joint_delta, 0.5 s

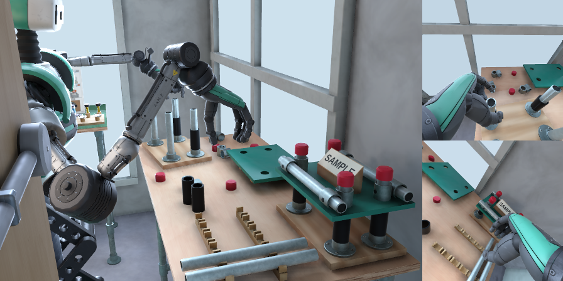R joints 37 56 4 115 64 -101 13, 462 -350 282, 0 0 -100, 99 16 0, 44, tips 15 18 125, 21 77 126, 3 76 126, -13 77 122, -28 79 109. L joints 37 92 -33 90 121 -48 12, 508 449 220, 11 -59 -80, -98 -22 3, 34, tips 15 -13 124, 15 -80 126, 6 -43 74, -10 -40 66, -21 -39 60. Torso joints 293. Base. Camera 183 -1182 566, 27 91 -32, 96 -29 -3

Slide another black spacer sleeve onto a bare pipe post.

R500500500500500500500501t500500500i500501500r500500500l500500500 L499514521667423536635501t500501500i499499499m500500499r500500500l500500500 B500500500
